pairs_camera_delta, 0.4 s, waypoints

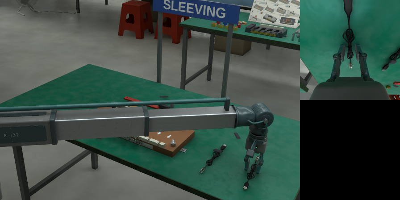R 391 257 1459, -1 89 45, -90 -20 38, 30. Base. Camera 903, 1 -89 -45

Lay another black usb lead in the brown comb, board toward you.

position x=+0 y=+6 z=+2 rotation rx=-0.2 ry=+0.3 rz=+0.0
